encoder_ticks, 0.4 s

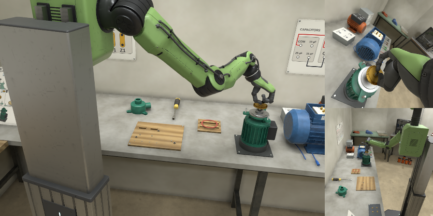R joints 26 38 65 -79 65, 518 -565 215, -1 0 -100, 20 -98 0, 0, tips 10 37 107, 24 53 109, 7 45 74, -10 41 66. Torso joints 923. Base. Camera -685 -543 767, 83 31 -46, 35 -94 2
2341,2475,2791,1146,2789,0,10,37,107,24,53,109,7,45,74,-10,41,66,923,0,0,2048

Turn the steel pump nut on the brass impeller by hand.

2342,2472,2792,1143,2788,0,18,41,104,20,49,106,7,45,74,-10,41,65,923,0,0,2048
